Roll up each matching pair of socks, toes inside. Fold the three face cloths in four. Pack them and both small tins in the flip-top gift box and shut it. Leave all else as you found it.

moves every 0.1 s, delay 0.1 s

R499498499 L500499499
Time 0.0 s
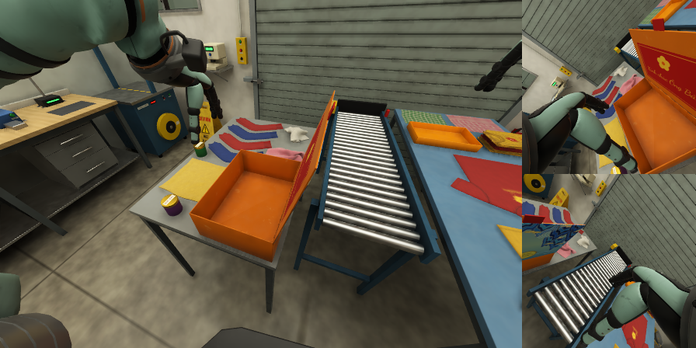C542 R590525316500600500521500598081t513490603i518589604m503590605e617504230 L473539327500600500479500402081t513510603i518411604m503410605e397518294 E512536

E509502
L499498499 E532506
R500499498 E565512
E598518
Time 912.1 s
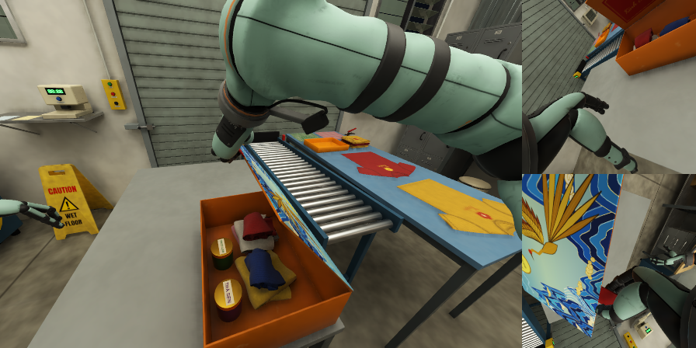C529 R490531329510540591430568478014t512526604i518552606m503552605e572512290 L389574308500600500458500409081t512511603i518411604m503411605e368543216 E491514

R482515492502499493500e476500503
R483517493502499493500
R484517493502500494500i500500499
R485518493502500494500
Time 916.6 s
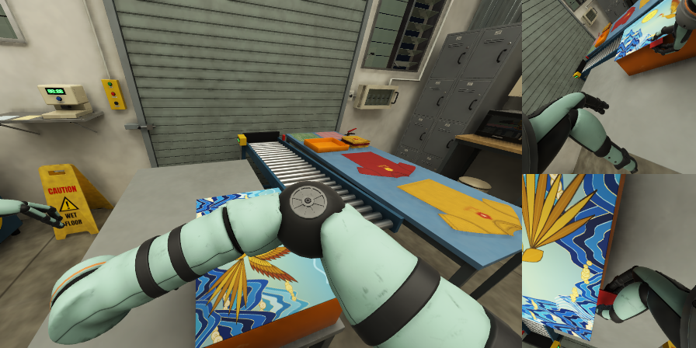C529 R461592320527509596486599495013t512526604i518553606m503551606e517538290 L389574308500600500458500409081t512511603i518411604m503411605e369543216 E491514

R501500498
R501500499501500499500
hold
hold
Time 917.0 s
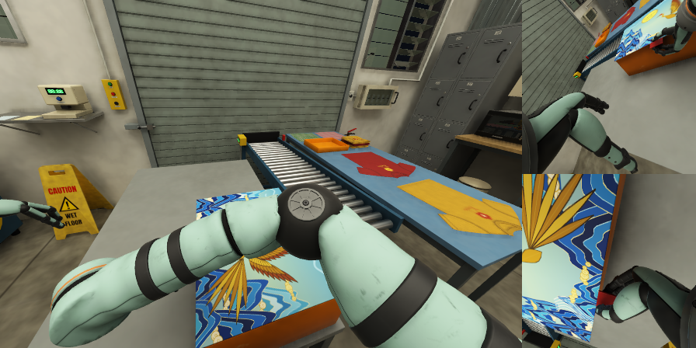C529 R461593320527508596487599496014t512526604i518553606m503552606e516539290 L389574308500600500458500409081t512511603i518411604m503411605e368543216 E491514

hold
Re503510504
R501498498e507526509
Re508535510
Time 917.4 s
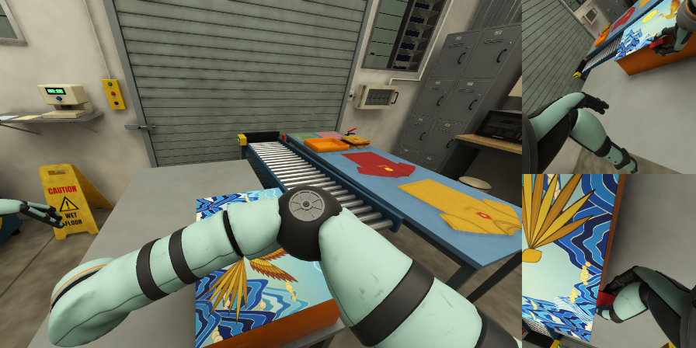C529 R461592320527508596487599496014t512526604i518553606m503552606e517540291 L389574308500600500458500409081t512511603i518411604m503411605e369543216 E491514

Re507538507
Rt500497500i500503500m500503500e505535504
R501499498t500491500i500509500m500509500
R500499496t500486500i500514500m500514500
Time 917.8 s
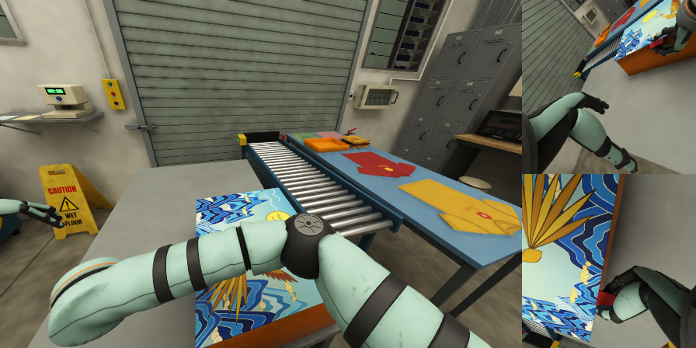C529 R461593320527508596487599495017t512525604i518554606m503554606e520554294 L389574308500600500458500409081t512511603i518411604m503411605e368543216 E491514

R499498495t500483500i500517500m500517500
R499498495t500482500i500517500m500518500
R500498495t500482500i500517500m500518500
R499498495t500482498i500516498m500517499
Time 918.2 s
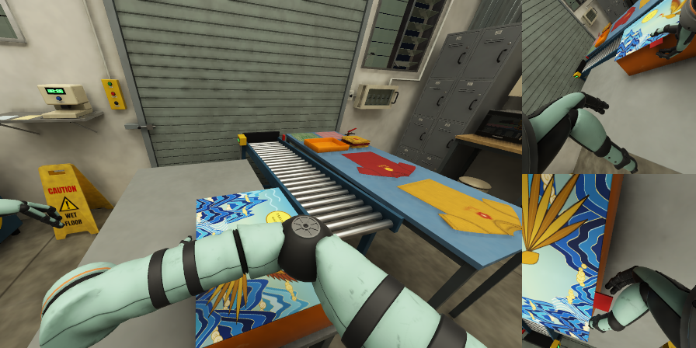C529 R460593319527507596487599496058t512505605i518575606m503575606e519555293 L389574308500600500458500409081t512511603i518411604m503411605e369543216 E491514

R498498494i500511498m500512499
R498498492
R497498488
R495498485
